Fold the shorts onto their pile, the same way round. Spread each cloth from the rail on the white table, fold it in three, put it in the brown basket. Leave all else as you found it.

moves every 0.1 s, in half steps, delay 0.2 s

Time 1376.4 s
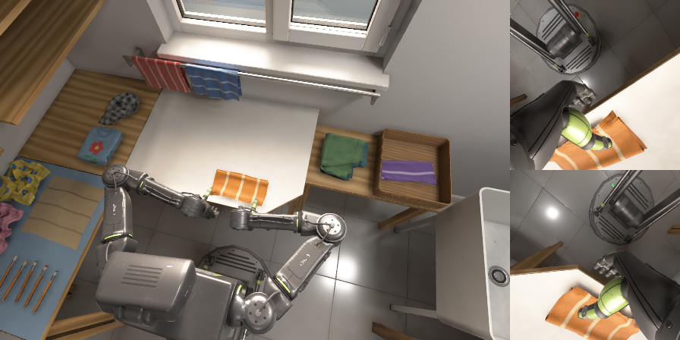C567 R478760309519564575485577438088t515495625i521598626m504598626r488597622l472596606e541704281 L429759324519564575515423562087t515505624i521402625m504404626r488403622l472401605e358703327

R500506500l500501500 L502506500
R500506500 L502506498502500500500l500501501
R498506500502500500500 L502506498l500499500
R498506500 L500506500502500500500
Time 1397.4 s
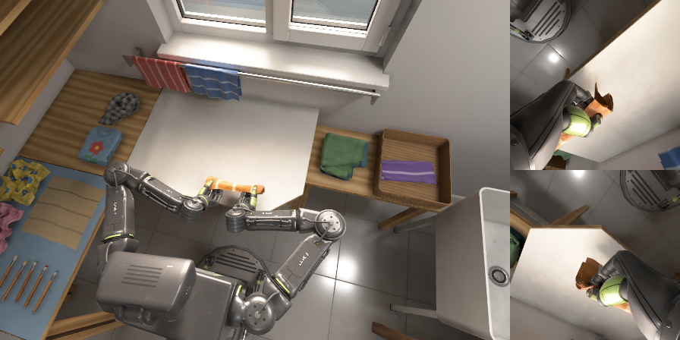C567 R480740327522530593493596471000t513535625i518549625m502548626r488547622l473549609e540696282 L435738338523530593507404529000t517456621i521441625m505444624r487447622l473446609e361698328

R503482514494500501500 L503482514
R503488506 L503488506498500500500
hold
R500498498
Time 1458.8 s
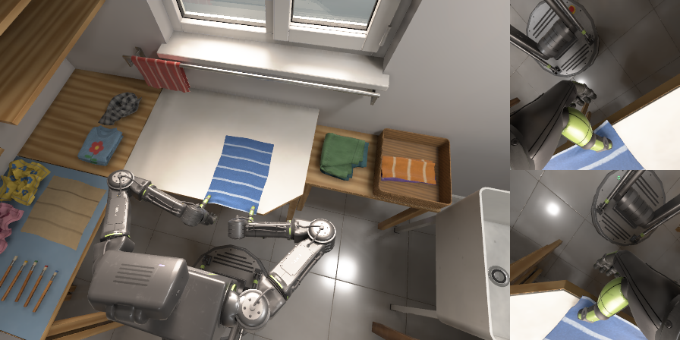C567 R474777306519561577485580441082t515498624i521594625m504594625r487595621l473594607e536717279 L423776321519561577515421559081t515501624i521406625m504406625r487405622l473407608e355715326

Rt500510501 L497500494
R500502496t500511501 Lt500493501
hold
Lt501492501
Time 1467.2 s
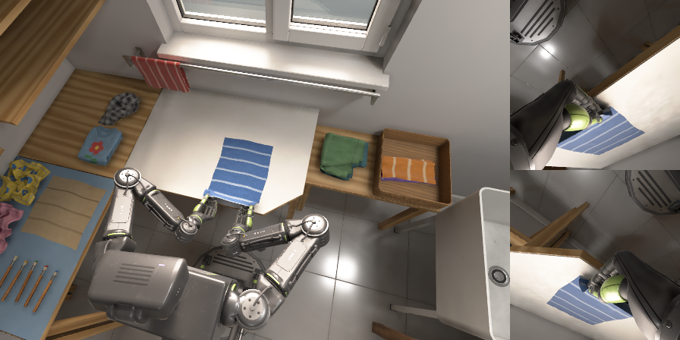C567 R475759314524522595495598478000t512543624i518549625m504549626r487547622l472549609e534713283 L425758328523523595505403522000t514457625i521449626m504450626r487453622l472451609e358710328

R501446506473500507500 L503448508474500506500
R500442502473500507500e508446497 L500444502474500506500
R500440498473500507500 L498442498474498506500
R500434496474500506500 L498436498474498506500
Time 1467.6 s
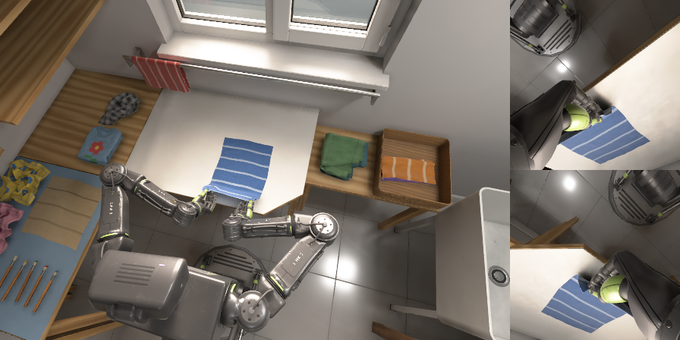C567 R475749316521543588490590458000t512543624i518549625m504549626r487547622l472549609e537702282 L426748331522543588510410541000t514457625i521449626m504450626r487453622l472451609e354700328

R499434494476500506500 L500436496476500506500
R497438494480500506500 L500438496480500506500e500460498
R497438494486500503500 L499440494488500503500e500462498
R497440492 L497440494494500503500e504462496
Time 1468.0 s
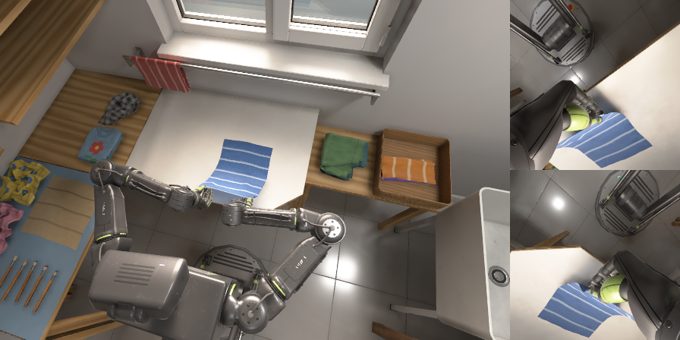C567 R475736315519559578486580442000t512542624i518549625m504549626r487547622l472549609e538693281 L425735329519559578514420558000t514457625i521449626m504450626r487453622l472451609e354691327

R497442490496500500500 L497442492496498502500
R499440490496500500500e495456494 L497442490496498500500
R499440490496502500500e497442488 L499442490496500500500e499450490
R497442488e495450488 L497442490496500502500e499446488
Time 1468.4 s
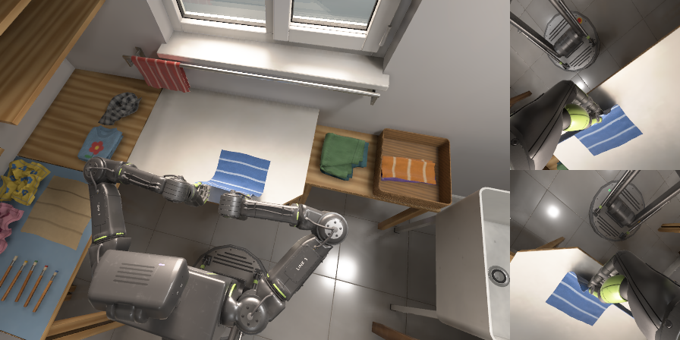C567 R475724313518564575485577438000t512542624i518549625m504549626r487547622l472549609e537684280 L425722328518564575515423562000t513457625i521449626m504450626r487453622l472451609e354683326

R497448488498500500500e493464493 L497446490e501460488
R497452490496500500500e495464490 L497452492498500500500e501472492
R497462492e497464488 L497464494498500500500e501476492
R497474494e499472488 L499474494e499476492
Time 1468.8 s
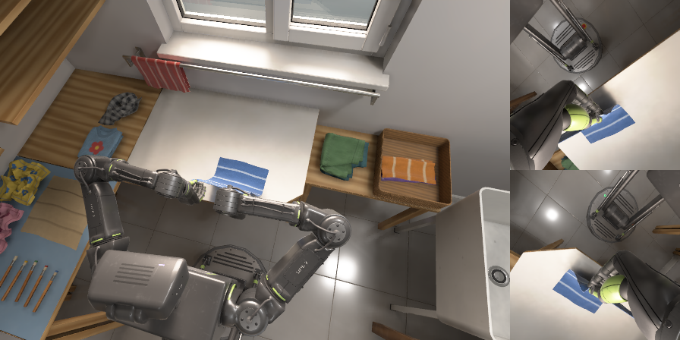C567 R474713311518566573484576436000t512542624i518549625m504549626r487547622l472549609e536676278 L425712326518566573516425564000t513457625i521449626m504450626r487453622l472451609e354675324

R500486496500500500500e499486492 L499486494e499486494
hold
hold
hold
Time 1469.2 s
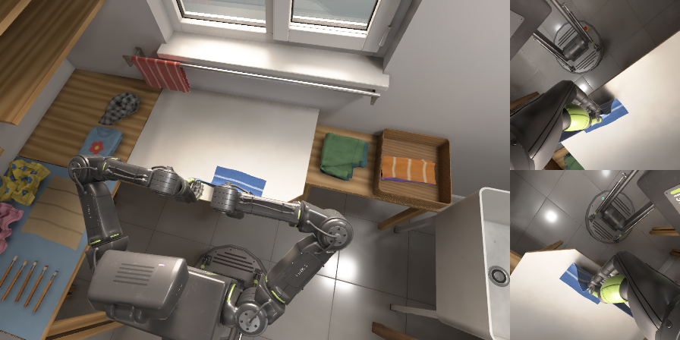C567 R474707310518567572484575435000t512542624i518549625m504549626r487547622l472549609e535670276 L424706325518566572516425565000t513457625i521449626m504450626r487453622l472451609e354670322

hold
hold
hold
hold
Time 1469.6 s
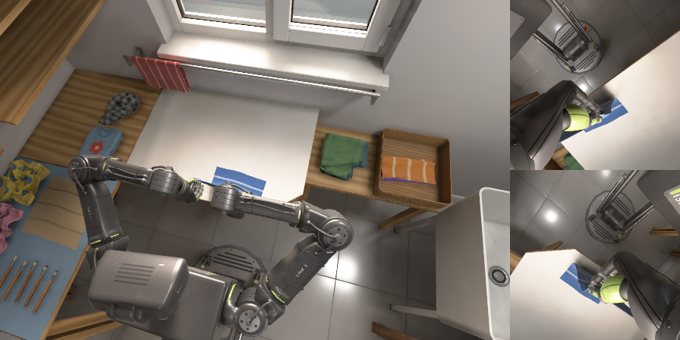C567 R474707310518567572484575435000t512542624i518549625m504549626r487547622l472549609e535670276 L424706325518566573516425565000t513457625i521449626m504450626r487453622l472451609e354670322

hold
hold
R500498502 L501498506498500500500
R503498508 L504500516
R506502516498500500500 L506502524
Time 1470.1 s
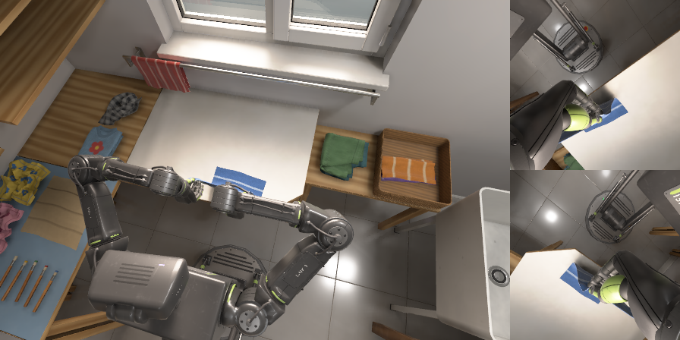C567 R474707310518567572484575435000t512542624i518549625m504549626r487547622l472549609e535670276 L424706325518567572516425565000t513457625i521449626m504450626r487453622l472451609e354670323

R506504520 L507504527500500502500
R506506522 L509506531498500502500
R508508523498500500500 L511508535
R508510525 L509510533
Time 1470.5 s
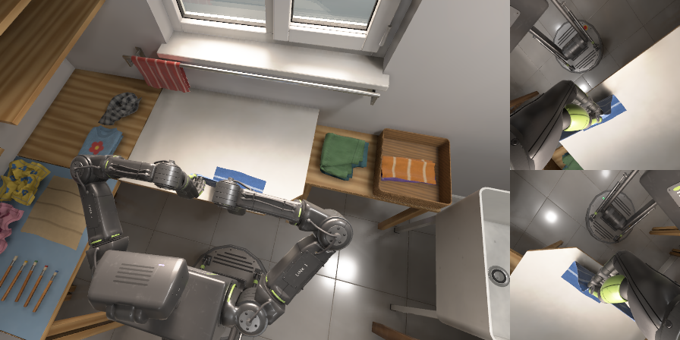C567 R475708314518567572484574435000t512542624i518549625m504549626r487547622l472549609e535672277 L426707331517568572516426566000t513457625i521449626m504450626r487453622l472451609e355672324

R508510525 L509512531498500500500
R508514525 L509516529
R510518525 L509520527
R510524525498500500500 L509524527
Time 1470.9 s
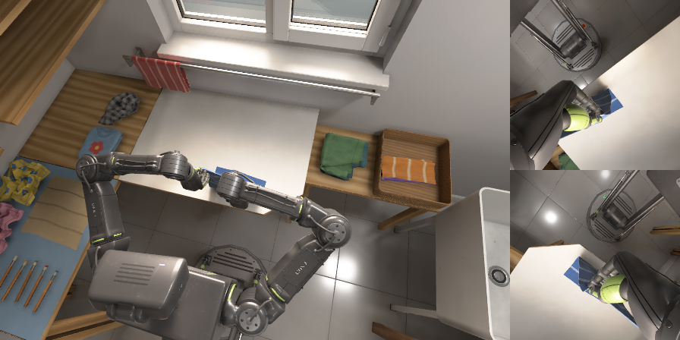C567 R477711320518568571484573434000t512542624i518549625m504549626r487547622l472549609e535675278 L428710339517569570516428567000t513456625i521449626m504450626r487453622l472451609e357675325

R511528527 L508526525500500500500e509512505
R509528527 L508528523e509512505
R508530525 L508530523500500500500e509514505
R510530525 L508530523
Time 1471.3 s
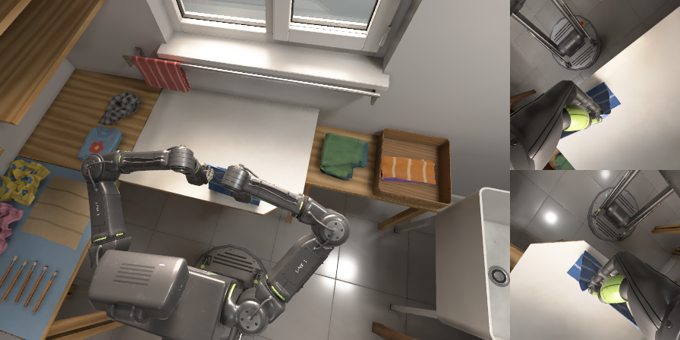C567 R479717327517569570484572433000t512542624i518549625m504550626r487547622l472549609e536679280 L431716345517569570517428567000t513456625i521449626m504450626r487453622l472451609e358679326

R510528525 L508528525498500500500
R508526525500500500500 L506528526
R508526525498500500500 L506528526
R509526527 L508526525
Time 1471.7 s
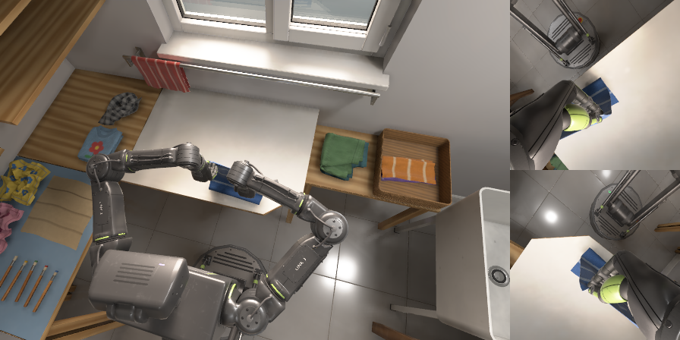C567 R482724333517569570484572433000t512542624i518549625m504550626r487547622l472549609e536683281 L433723351517570569517429568000t513456625i521449626m504450626r487453622l472451609e360682328

R508526525 L508526525
R508526525 L506526526498500500500
R508526525e495508507 L506524526
R508524523500500500500 L506522524
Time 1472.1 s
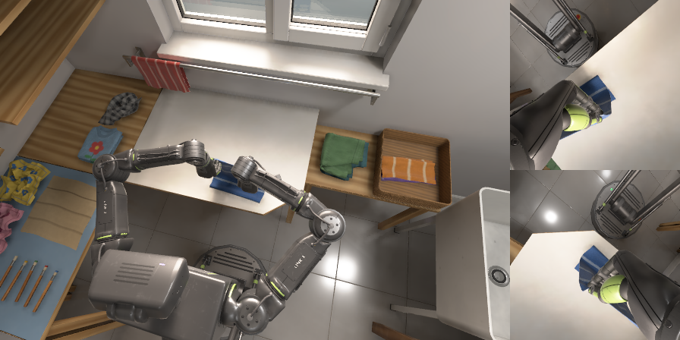C567 R483729338517570569483571432000t512542624i518549625m504550626r487547622l472549609e535686282 L434729357517570569517429568000t513456625i521449626m504450626r487453622l472451609e362685328

R508518521 L506520522
R506514516 L504516516
R503510510 L503512510
L500504504
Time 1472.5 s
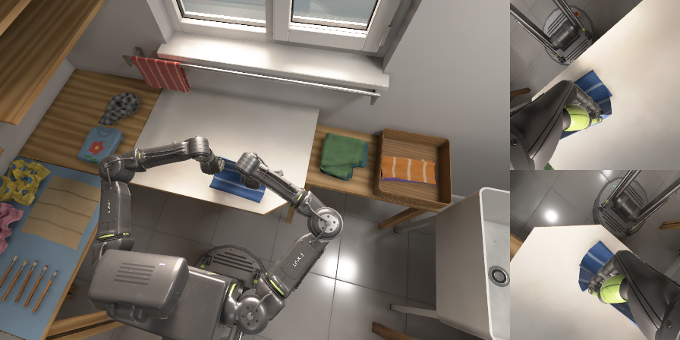C567 R485735344517570569483571432000t512542624i518549625m504550626r487547622l472549609e534688283 L436734362516571569517430569000t513456625i521449626m504450626r487453622l472451609e365688329

R500500498498500500500
hold
hold
hold
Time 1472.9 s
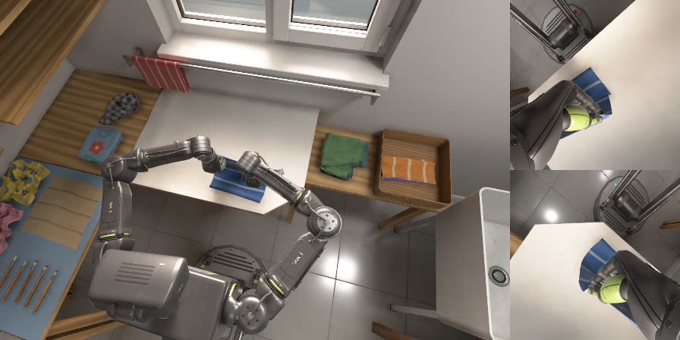C567 R486737345517571568483570431000t512542624i518549625m504550626r487547622l472549609e534689284 L437736364516571569517429569000t513456625i521449626m504450626r487453622l472451609e365689329

hold
hold
hold
hold
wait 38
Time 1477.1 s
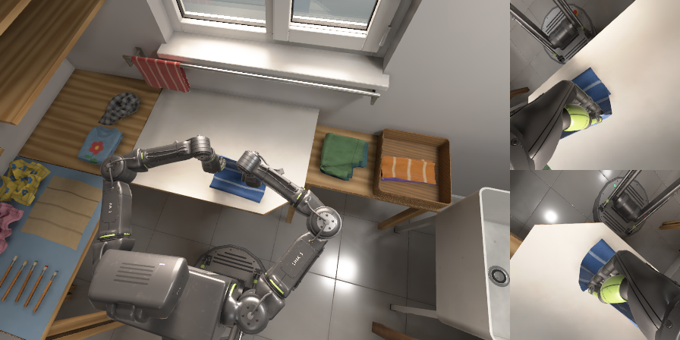C567 R486737345517571568483570431000t512542624i518549625m504550626r487547622l472549609e534689284 L437736364516571569517429569000t513456625i521449626m504450626r487453622l472451609e365689329

hold
R500502500 L500502500
R500508502502500500500 L500508502
R500514502 L500512500
R500516496 L500514496
R497518488 L497516488
R496518480 L494518480
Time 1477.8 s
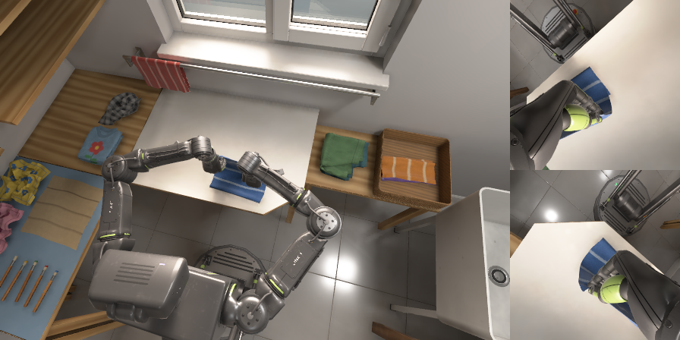C567 R486739346517570569483571432000t512542624i518549625m504550626r487547622l472549609e534690284 L437738364516571569517429569000t513456625i521449626m504450626r487453622l472451609e366690330

R494516474 L494518474
R493516473 L491516473
R491516471 L491516471e490504499
R491516471 L491518471e492502499
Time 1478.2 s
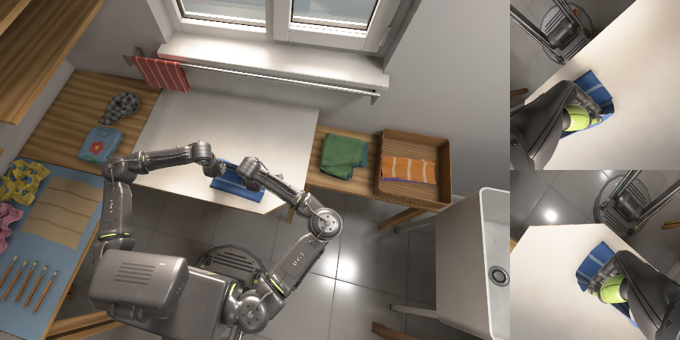C567 R485743342517570569483571432000t512542624i518549625m504550626r487547622l472549609e536693283 L436742360516571569517429569000t513456625i521449626m504450626r487453622l472451609e363693329

R491518473 L491518473
R494520474 L492518475
R494518476 L492518477
R494518478 L492518479
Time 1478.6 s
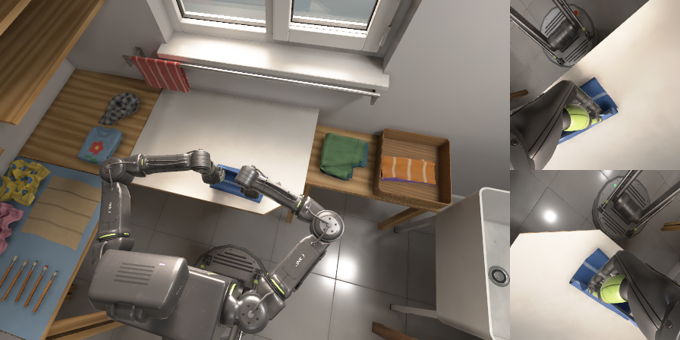C567 R483748336517570569483571432000t512542624i518549625m504550626r487547622l472549609e537695282 L434747354516571569517429569000t513457625i521449626m504450626r487453622l472451609e361694329

R492520479 L492518479
R492520479 L494520478
R494518478 L494520476
R494520478 L494518476
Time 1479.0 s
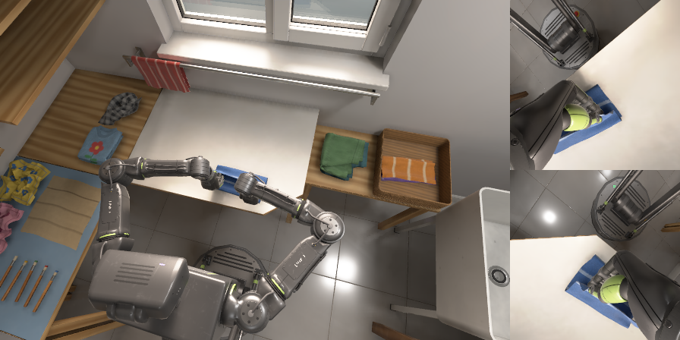C567 R481752332517570569483571432000t512542624i518549625m504550626r487547622l472549609e538698281 L433751350516571569517429569000t513457625i521449626m504450626r487453622l472451609e359696329

R494520478 L492518479
R494520478 L492520479
R494518478 L494520480
R494516482 L494516482
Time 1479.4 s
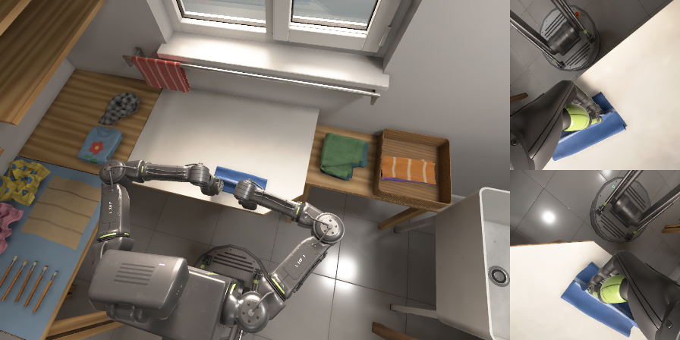C567 R480757327517570569483571432000t512542624i518549625m504550626r487547622l472549609e538700280 L431756345516571569517429569000t513457625i521449626m504450626r487453622l472451609e358699329

R497512486 L495512486
R497508490 L497508490
R497504494
hold
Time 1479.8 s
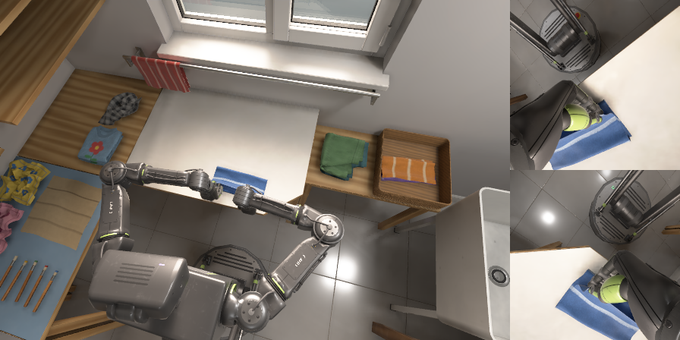C567 R479760324517570569483571432000t512542624i518549625m504550626r487547622l472549609e538702280 L430760342516571569517429569000t513457625i521449626m504450626r487453622l472451609e357701329

R500498498 L500498498
hold
Rt506526488 Lt504472488m500509496
R500496498t505517493i502493497m500499498r500505501l499505501e502490500 Lt503482493i499510496m500502498r500494500l499495501
R500496496498500500500t504497498i502506500m500511499r500511500l498513501 L498496498500502498500t502503498i500494499m500490499r500489500l499488501
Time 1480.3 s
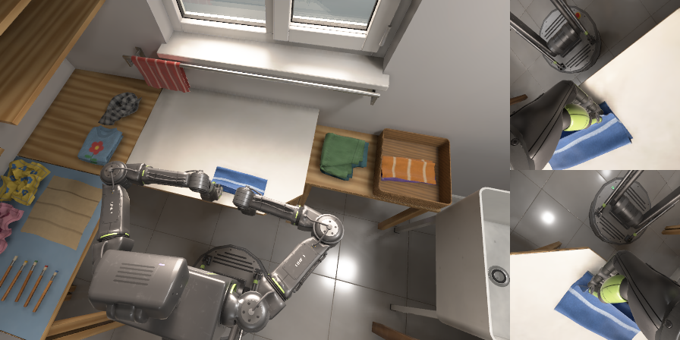C567 R479761324517570569483571432000t512542624i518549625m504550626r487547622l472549609e538702280 L430760342516571569517429569000t513456625i521449626m504450626r487453622l472451609e357701329

R500494498t503484500i501517501m500518500r499520500l499523501 L498494498t502517499i500485500m500480501r500482500l500482500
R500494498t503480501i501520500m501518500r500515500l500518500 L500494498t502521499i499482499m500482500r500487500l501483500
R500494498t502482501i501518500r501510500l501509499 L500494496t501519500i499485500r500490500l501490499
R500494496t500493500i501507500m500504500r501505500l502503499 L499494494t500508500i500494500m500497499r500493500l501494500
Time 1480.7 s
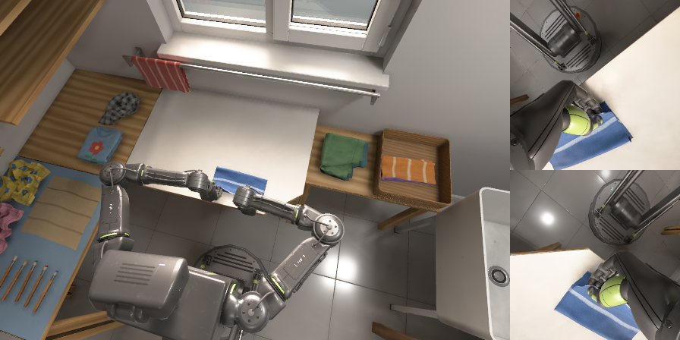C567 R479760323517571568483570431019t515531624i520563626m504566625r487564622l471569611e539701280 L430759342517571569517429569019t515469624i521436626m504433626r487437622l472434610e357701328

R497496494502500500500l501501499 L499496492502500500500t500501500
R497496490504500500500t499501500m500499500 L497498490504500500500
R497498488506500499500t500501500i500499500 L497498486504500498500
R496498484 L494498480504500498500
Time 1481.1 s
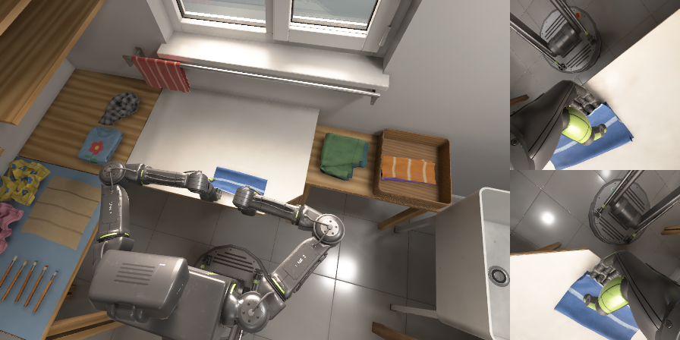C567 R479760323517570569483571432032t515523624i521570626m504570625r488569622l472571609e539700280 L430759341517570570517428568031t515476624i521430626m504430625r487430622l473428610e357700328

R494500480504500500500 L494498476504500500500
R494500478504500498500 L493498473504500500500
R496500478504500498500 L493500471504500500500
R494500476506500499500 L491502471504500500500
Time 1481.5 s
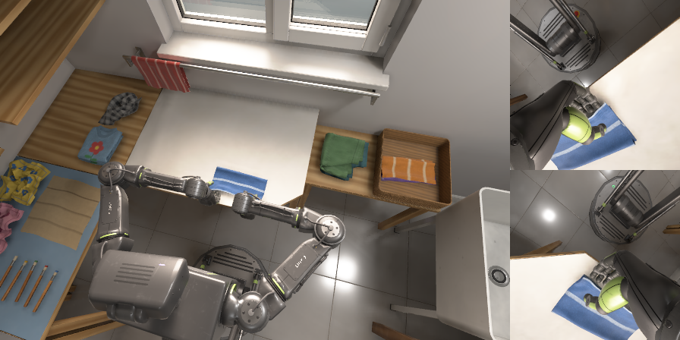C567 R478760319517568572484574434030t515524624i521570626m504569625r488569622l472572609e539701279 L429759336518567572516426565031t515476624i521430626m504430625r487430622l473428610e356701328

R494502475506500499500 L491502469504500498500e500498498
R494502474 L491500469504500498500e500496500
R494500478502500500500 L493498473504500500500
R496500480 L494500476
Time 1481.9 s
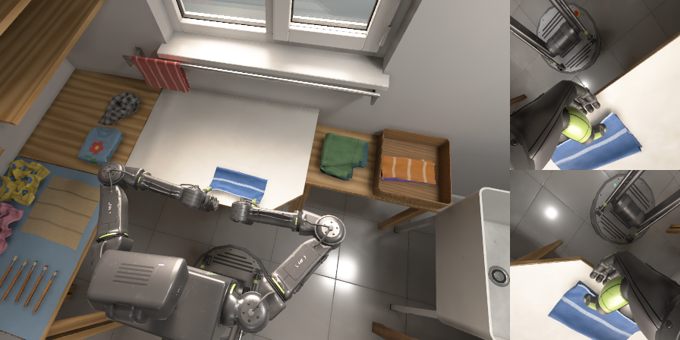C567 R477760314518565574484576437030t515524624i521570626m504569625r488569622l472572609e540701279 L427759330519565574515424563031t515476624i521430626m504430625r487430622l473428610e355700328

R497494488 L496494482
R497498490 L497500486
hold
hold
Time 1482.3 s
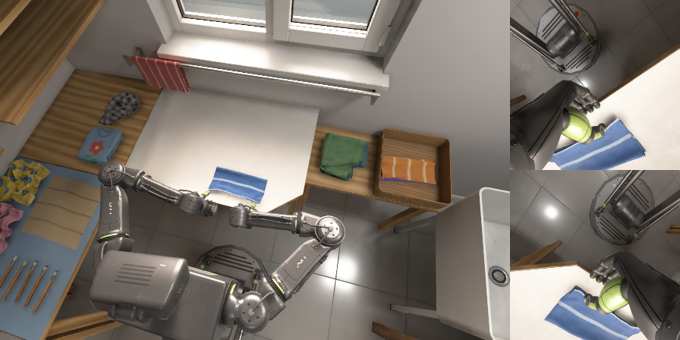C567 R476760311518564574484576437030t515524624i521570626m504569625r488569622l472572609e540702279 L426759326519564574515423562031t515476624i521430626m504430625r487430622l473428610e356701328

hold
R498498498500500498500t500488500i500512500m500512500r500512500l500513500 L500496498500498500500t500512500i500488500m500488500r500488500l500488500
R498498496t500476500i500524500m500520501r500523500l499522498 L500494496t500524500i500476500m500476500r500480500l500478498
R497498494t500470500i500529500m500529501r500525501l499527495 L499496494t500529500i500471500m500474501r500470500l499475495
R497500492502500500500t500477500m500524500r500519499l500518494 L501498492t500523500m500478500l500483494
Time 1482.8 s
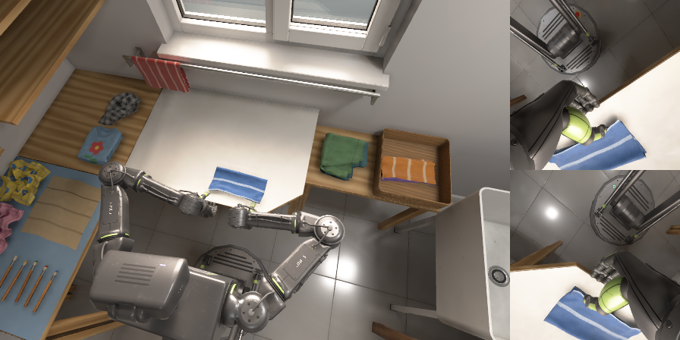C567 R476760311518565574485576437052t515514625i521581626m504580626r488581622l472584609e539702279 L426759326518564574515423563052t515486624i521419626m504419626r487420622l473416610e356701328

R495502494i500509499r500514499 L501502494r500487499l500490495
R498504496t500496499i500504499 L500504498502500500500t500505499i500496499r500495499
R498504500502500500500l500502499 L500506500l499497498
R498506500l500501500 L502506498
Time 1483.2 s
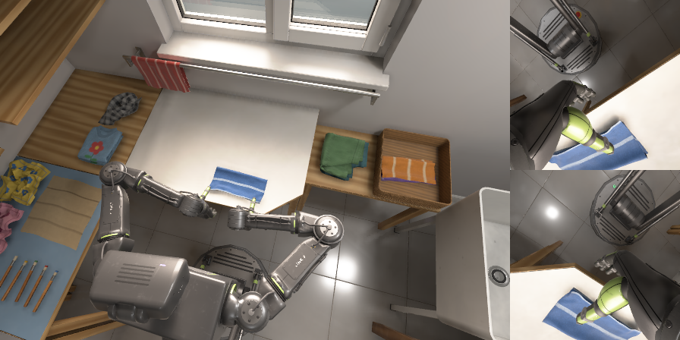C567 R476761310518564575485577438096t515491624i521601626m504603626r488601622l472601604e539703280 L427759325518564575515423562095t515509624i521399626m504398626r487398622l473400605e357701328

R498506500 L502506498
R498506500 L502506500502500498500
R498506500502500498500 L502506500
R498506500 L500506500
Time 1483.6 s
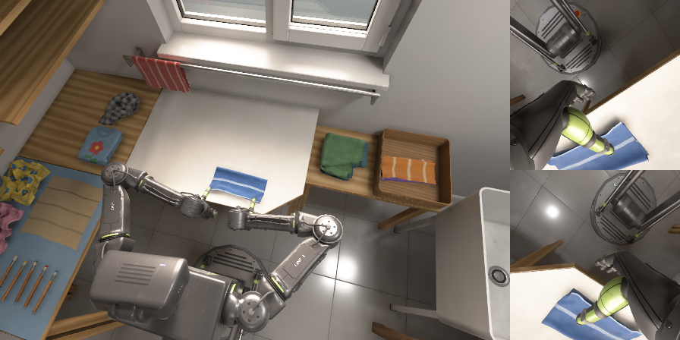C567 R475762311518563575485577438096t515491624i521603625m504603626r488604622l472603603e538704280 L427761325518563575515423562096t515510624i521397625m504397626r487396621l473401605e357702328

R500506500 L500506500
R500506500 L502506500502500500500
R500506502502500500500 L502504500
R498506502 L502506502
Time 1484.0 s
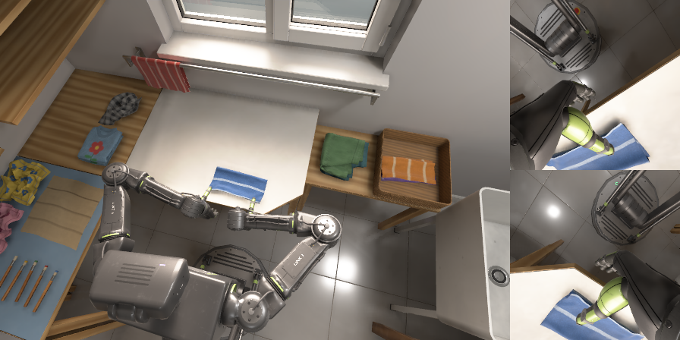C567 R475764311519563576486578439096t515491624i521603625m504603626r488604622l472602603e538705280 L427763325519563576514422561096t515510624i521397625m504397626r487396621l473401605e357703328

R498506502 L502506502
R498506504502500500500 L500506502502500500500
R500506504 L500506502
R500506502 L502506502
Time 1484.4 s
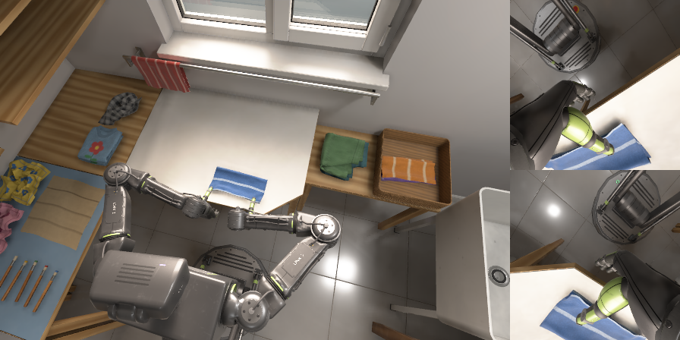C567 R475766312519562576486579440096t515491624i521603625m504603626r488604622l472602603e537706281 L428765326518562576514422560096t515510624i521397625m504397626r487396621l473401605e358704329

R500506502 L502506502
R498506502502500500500 L502506502502500500500
R498506502 L502506502
R498508502 L502508500
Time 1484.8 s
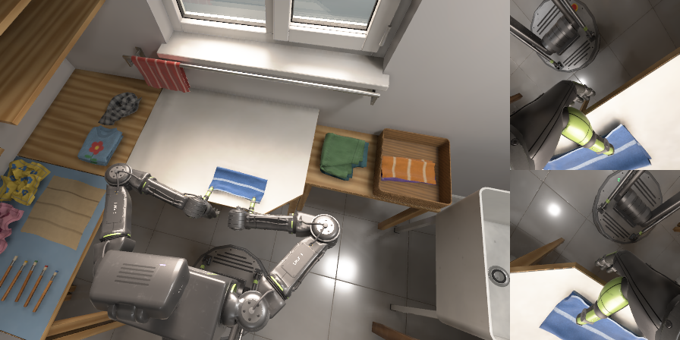C567 R475768313519561577486579440096t515491624i521603625m504603626r488604622l472602603e537707281 L429766327518562577514421560096t515510624i521397625m504397626r487396621l473401605e358705329

R498510500 L502510500
R498510498502500500500 L502510498
R498510498 L502510498502500500500
R498510500 L502510500
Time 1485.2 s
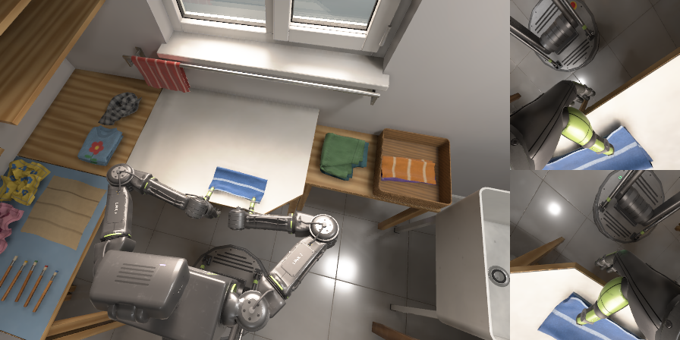C567 R475770313519560577486580441096t515491624i521603625m504603626r488604622l472602603e537709281 L429769327518561577514421559096t515510624i521397625m504397626r487396621l473401605e359707329

R501508506 L503508508
R503506512 L504506518
R503502514 L504504524
R503500514 L504502524
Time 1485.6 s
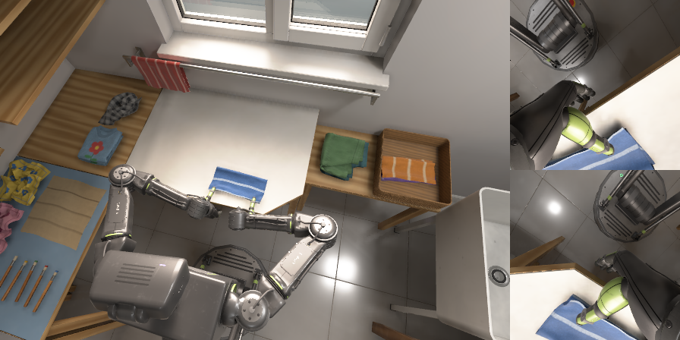C567 R475772315519560577486580441096t515491624i521603625m504603626r488604622l472602603e537710281 L430771329518560578514420559096t515510624i521397625m504397626r487396621l473401605e360708329

L503500514
L500498504
hold
hold
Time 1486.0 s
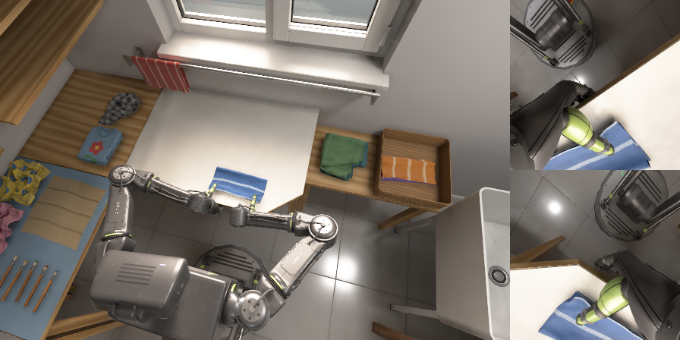C567 R476773317519560577486580441096t515491624i521603625m504603626r488604622l472602603e537710281 L431772333518561577514420559096t515510624i521397625m504397626r487396621l473401605e359708329

R500498502 L500498500
R500500504 L500502504
R503502506 L501504508502502498500
R503502506502498500500 L501504508
R502504504 L501504506
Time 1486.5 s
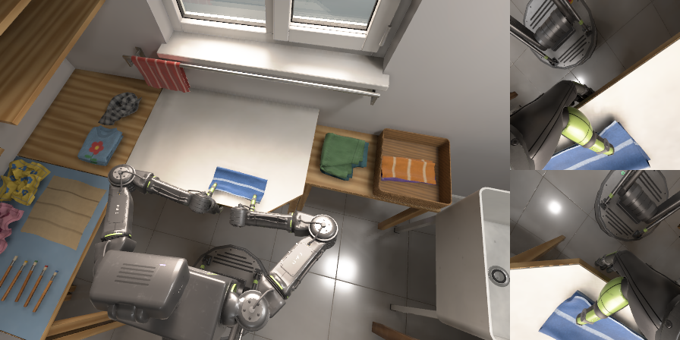C567 R476773318519560577486580441096t515491624i521603625m504603626r488604622l472602603e537710281 L431772334519560578514420559096t515510624i521397625m504397626r487396621l473401605e359708328

R500508500 L502506502
R500508500 L502508502
R500508500 L500510502l499496498
R500510500 L500510500
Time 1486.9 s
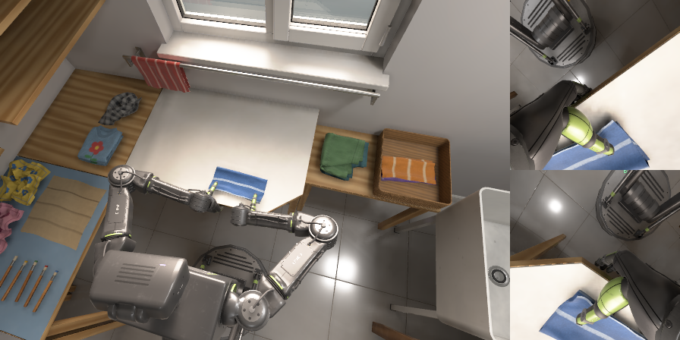C567 R476774319519560578486580442096t515491624i521603625m504603626r488604622l472602603e537711281 L431774335520560578514420558096t515510624i521397625m504397626r487396621l473401605e359709328

R498510500 L500508500
R498510498 L500508500
R500508498 L500510498
R500506498 L500508498
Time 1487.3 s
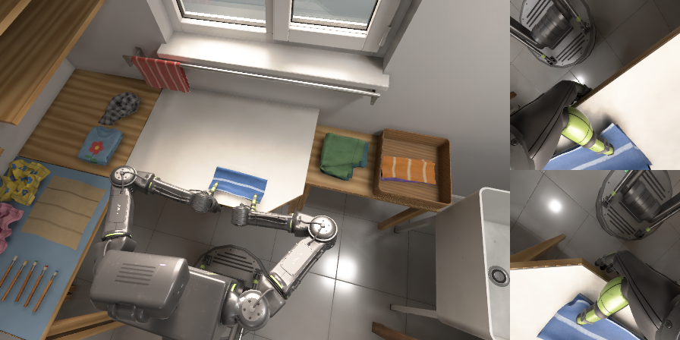C567 R476777319518560578486580442096t515491624i521603625m504603626r488604622l472602603e536712281 L431776336520560578514420558096t515510624i521397625m504397626r487396621l472397603e359710328

R500504498 L498504498
hold
hold
hold
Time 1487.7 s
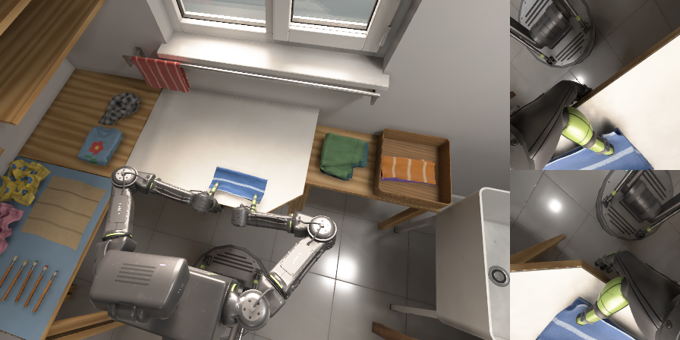C567 R476779319518560578486580442096t515490624i521603625m504603626r488604622l472602603e536713280 L431778336520560578514420558096t515510623i521397625m504397626r487396621l472397603e359711328

Lt500499501
R500500500 L500500498
Lt500498501
R500500498 L500500498
R500500498 Lt500497501
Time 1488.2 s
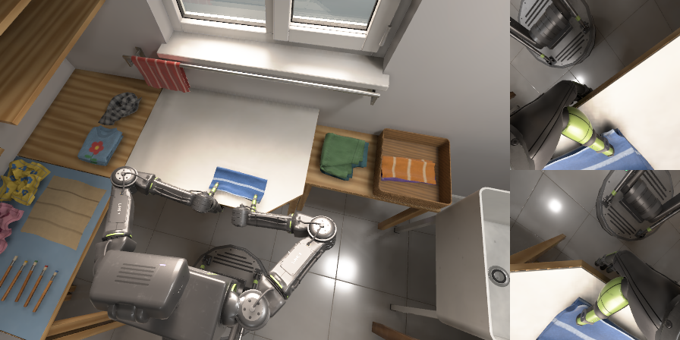C567 R476779319519560578486580442096t515490623i521603625m504603626r488604622l472602603e536713280 L431778336520560578514420558096t515511623i521397625m504397626r487396621l472397603e359711328

R500502498 L500500500
Rt501502500
L500500498t500496501
hold
